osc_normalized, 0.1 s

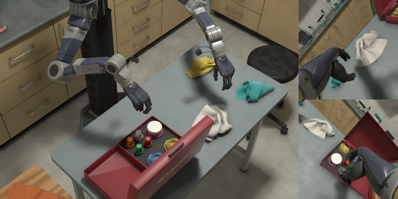R 492 -289 990, -1 0 -100, 99 12 -1, 38, tips 15 20 124, 24 74 125, 6 73 125, -10 40 66, -22 39 60. L 637 116 934, 0 0 -100, -95 30 0, 54, tips 15 -14 124, 23 -82 126, 6 -82 125, -10 -40 66, -21 -40 60. Base. Camera 1310 -1147 2353, -45 50 -74, 74 67 0

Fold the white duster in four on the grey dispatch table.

[0.059, 0.103, -0.024, 0.000, 0.005, 0.018, 0.20, 0.000, 0.000, 0.000, 0.000, 0.000, 0.000, 0.000, 0.000, 0.000, 0.000, 0.000, 0.000, 0.000, 0.000, 0.000, 0.019, -0.009, -0.014, 0.000, 0.003, -0.041, -0.10, 0.000, 0.023, 0.000, 0.006, -0.010, 0.000, 0.000, 0.000, 0.000, 0.000, 0.000, 0.000, 0.000, 0.000, 0.000, 0.000, 0.000, 0.000]
